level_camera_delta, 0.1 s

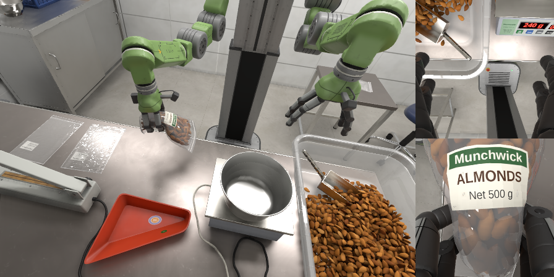R -141 517 517, 8 100 -1, 3 -1 -100, 4, tips 18 -10 144, 18 10 144, -18 14 146, -18 -2 141. L 332 380 424, 0 100 0, -98 0 19, 126, tips 18 74 147, 18 -74 147, -18 -74 147, -18 74 147. Camera 653, 5 74 67, 100 -7 0

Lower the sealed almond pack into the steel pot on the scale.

R513455487500485510496t499511495i500483492m500476488r500514494 L500500500500500500500
